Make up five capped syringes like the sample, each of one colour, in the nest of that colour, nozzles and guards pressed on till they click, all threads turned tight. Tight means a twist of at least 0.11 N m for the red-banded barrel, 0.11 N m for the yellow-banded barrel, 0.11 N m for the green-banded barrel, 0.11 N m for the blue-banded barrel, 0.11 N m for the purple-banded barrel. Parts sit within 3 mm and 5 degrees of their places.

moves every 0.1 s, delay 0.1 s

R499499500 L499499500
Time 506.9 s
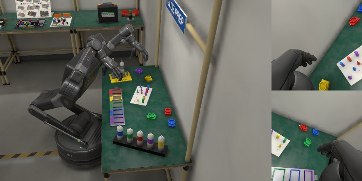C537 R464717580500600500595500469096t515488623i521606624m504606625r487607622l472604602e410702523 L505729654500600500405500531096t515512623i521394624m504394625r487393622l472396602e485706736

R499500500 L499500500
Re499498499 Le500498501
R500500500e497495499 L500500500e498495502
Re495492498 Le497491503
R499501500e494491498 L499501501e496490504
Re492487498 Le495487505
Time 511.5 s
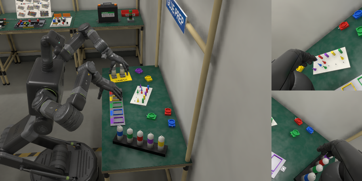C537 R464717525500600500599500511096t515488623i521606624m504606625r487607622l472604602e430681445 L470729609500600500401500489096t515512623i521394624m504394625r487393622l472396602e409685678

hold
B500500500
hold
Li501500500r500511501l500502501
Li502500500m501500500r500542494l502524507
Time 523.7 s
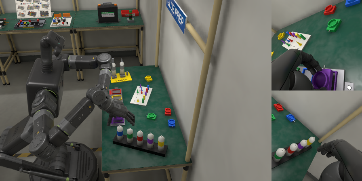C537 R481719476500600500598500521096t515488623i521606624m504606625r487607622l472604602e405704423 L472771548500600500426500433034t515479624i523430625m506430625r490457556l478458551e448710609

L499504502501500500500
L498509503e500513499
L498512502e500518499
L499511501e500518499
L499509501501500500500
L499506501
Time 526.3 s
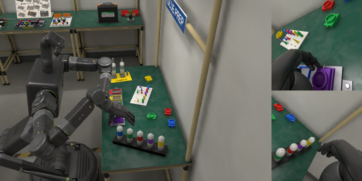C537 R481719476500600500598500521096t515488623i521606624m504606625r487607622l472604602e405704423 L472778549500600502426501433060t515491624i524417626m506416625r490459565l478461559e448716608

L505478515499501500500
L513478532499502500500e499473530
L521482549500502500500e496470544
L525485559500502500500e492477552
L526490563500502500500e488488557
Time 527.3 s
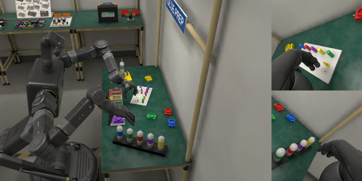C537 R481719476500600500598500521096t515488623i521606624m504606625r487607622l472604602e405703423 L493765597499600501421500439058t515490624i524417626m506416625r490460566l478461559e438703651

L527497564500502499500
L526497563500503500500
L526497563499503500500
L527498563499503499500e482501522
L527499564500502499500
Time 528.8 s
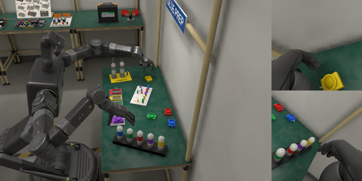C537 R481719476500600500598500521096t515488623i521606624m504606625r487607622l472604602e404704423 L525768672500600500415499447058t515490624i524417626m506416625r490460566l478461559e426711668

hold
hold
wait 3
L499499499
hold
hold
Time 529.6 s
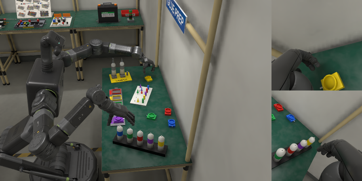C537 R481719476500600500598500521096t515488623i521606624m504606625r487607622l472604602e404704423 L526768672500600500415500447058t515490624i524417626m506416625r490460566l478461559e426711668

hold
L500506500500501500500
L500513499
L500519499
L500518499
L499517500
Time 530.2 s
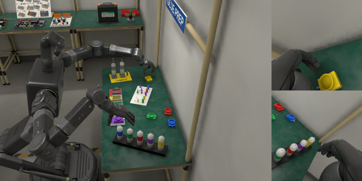C537 R481719476500600500598500521096t515488623i521606624m504606625r487607622l472604602e404704423 L526772671500600500415500448058t515490624i524417626m506416625r490460566l478461559e426714667

L499514500
L499511500e503503497
L499507500
L499503501
hold
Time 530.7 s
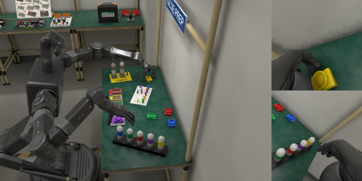C537 R481719476500600500598500521096t515488623i521606624m504606625r487607622l472604602e404704423 L526779671500600500415500448058t515490624i524417626m506416625r490460566l478461559e427716666

hold
hold
Lt500495500i500505500m500505500
hold
Lt500495500i500505500m500505500
Lt500496500i500505500m500505500
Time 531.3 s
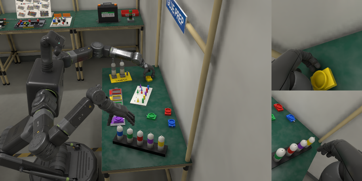C537 R481719476500600500598500521096t515488623i521606624m504606625r487607622l472604602e404704423 L526780671500600500415500448051t515487624i524420626m506420626r490460566l478461559e427717666

Lt500496500i500505500m500505500
Lt500496500i500505500m500505500
L499499500t500496500i500506500m500505500
Lt499496500i500506500m500505500
Lt499501500i500506500m500506500
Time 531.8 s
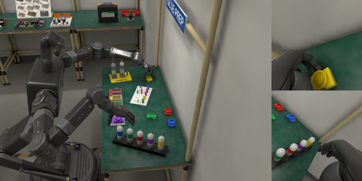C537 R481719476500600500598500521096t515488623i521606624m504606625r487607622l472604602e404704423 L526780671500600500415500448039t516481624i524428626m506427626r490460566l478461559e427716666

Lt500496499i500502499m500502499
Lt501488498i499504499m500504498r500500498l501500498
Lt502480496i499505498m500505497r500500497
L499494500500501500500i499507498m500507497l501500497
L498485499500504500500t501482496i499509498m500508498r500500497
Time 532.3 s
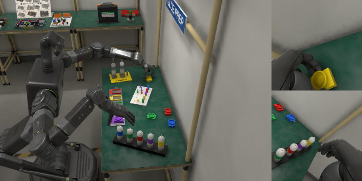C537 R481719476500600500598500521096t515488623i521606624m504606625r487607622l472604602e404704423 L526780671500600500415500448035t515480624i524430625m506430625r490460564l479461558e427716666

L493475494500510499500i499510498r500500497l501500498
L484468485500519499500r500500497l500500498
L474468474500527500500r500500497l500500498
L466471465500532500500
L460477458500535500500r500499497l500499498e469490524
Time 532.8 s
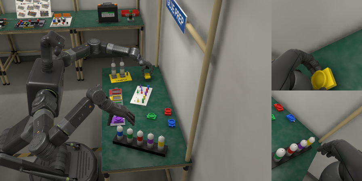C537 R481719476500600500598500521096t515488623i521606624m504606625r487607622l472604602e404704423 L519768664500600500403500474034t515479624i524430625m506429625r490460559l479460554e416711676

L458482456500536501500
L457487455499536501500
L456490454499536501500t502483497r499499499l500499499
L455494454499536501500
L455496453499537501500
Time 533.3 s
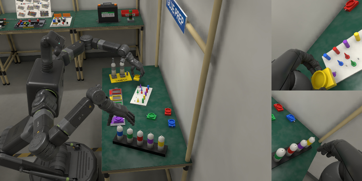C537 R481719476500600500598500521096t515488623i521606624m504606625r487607622l472604602e405704423 L498760642500600501406500534034t515479624i524430625m506430625r490459557l478459552e404710684

L456500454499536500500r500498499l500499499e492502504
L456504453499536500500
L457508454500535501500
L458512455500535501500
L463515461500532501500
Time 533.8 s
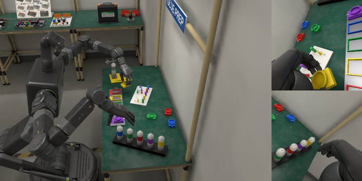C537 R481719476500600500598500521096t515488623i521606624m504606625r487607622l472604602e405704423 L477762619501600501442500582034t516479624i524430625m506430625r490457556l478458551e403712685

L470519468499528501500
L478520478499522501500
L486519486499516500500
L492513493500510500500e505504497
Le503500498
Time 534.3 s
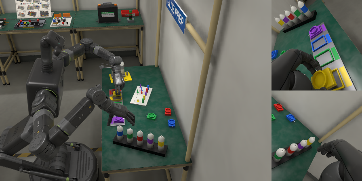C537 R481719476500600500598500521096t515488623i521606624m504606625r487607622l472604602e405704423 L466770607500600500477500597034t516479624i524430625m506430625r490457556l478458551e406717683

L499501500
hold
hold
hold
hold
L499504501499500498500
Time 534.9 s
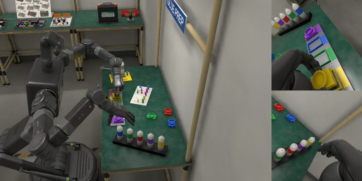C537 R481719476500600500598500521096t515488623i521606624m504606625r487607622l472604602e405703423 L465772606500600500481500598034t516479624i524430625m506430625r490457556l478458551e407717682

L498508502498500496500
L498511502
L499509501499500498500
L499508500
L499506500
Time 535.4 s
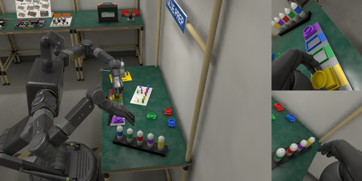C537 R481719476500600500598500521096t515488623i521606624m504606625r487607622l472604602e405703423 L465777607504600498481502598034t516479624i524430625m506430625r490457556l478458551e405719683

hold
hold
L499500501
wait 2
Lt501491498i499505499m500504499
Lt500501500i500501500m500501500
Li500499500m500499500
Lt500501500i500498500m500498500
Lt500501500i500498500m500497500
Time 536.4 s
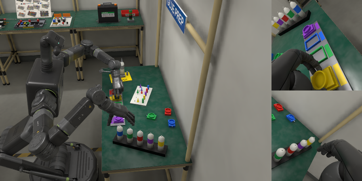C537 R481719476500600500598500521096t515488623i521606624m504606625r487607622l472604602e405703423 L465778607504600498481502598038t516481624i524428626m507428625r490457556l478458551e405720683

Lt500502500i500497500m500497500
Lt500508500i500491500m500492500r500502504l501502502
Lt500508500i500489500m500490500r500501503l500501502
Lr500502507l500501504
Ll500501503
Lr500500504l501502504
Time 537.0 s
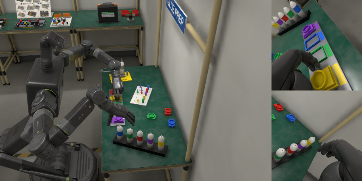C537 R481719476500600500598500521096t515488623i521606624m504606625r487607622l472604602e405703423 L465778607504600498481502598057t516490624i524417626m507417625r490459561l478459554e405720683

Lr500500502l501501503
Lr500500502l501501504
Lt499500500l500500502
L499494500r500500502l500500502
L499486500
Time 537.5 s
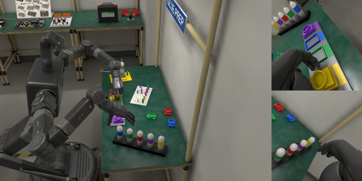C537 R481719476500600500598500521096t515488623i521606624m504606625r487607622l472604602e405703423 L465778607504600498481502598059t515490624i524417626m507416625r490459565l479461559e405720683

L499475500
L500464501500500500500e500485501
L499454501501500501500e502480500
L499445500501500502500e503478499
L499442500e504480498
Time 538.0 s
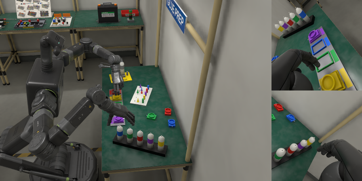C537 R481719476500600500598500521096t515488623i521606624m504606625r487607622l472604602e405704423 L465762607503600499481501598059t515490624i524417626m507416625r490459566l479461560e405712683

L500441500500500501500e504479497
L499446500500500502500e505480496
L499453500
L499463500
L500472501501500501500
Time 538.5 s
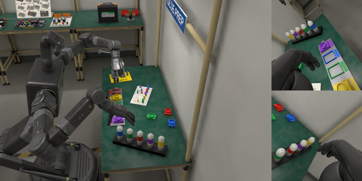C537 R481719476500600500598500521096t515488623i521606624m504606625r487607622l472604602e405703423 L465736607501600499481501598059t515490624i524417626m507416625r490459566l479461560e407703682

L500481501
L499490500
hold
hold
L499500501
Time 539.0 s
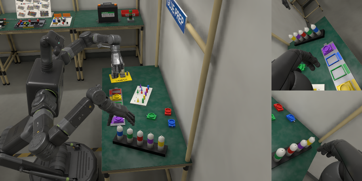C537 R481719476500600500598500521096t515488623i521606624m504606625r487607622l472604602e405703423 L465730607500600500481500598059t515490624i524417626m507416625r490459566l479461560e409701681

hold
hold
hold
L499500502
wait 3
L499499500
B500494500
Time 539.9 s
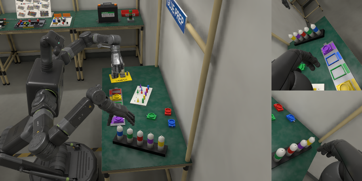C537 R481719476500600500598500521096t515488623i521606624m504606625r487607622l472604602e405703423 L465730607500600500481500598059t515490624i524417626m507416625r490459566l479461560e408702681

B501484500
B502471499
B502460499
B503451499
B503444499
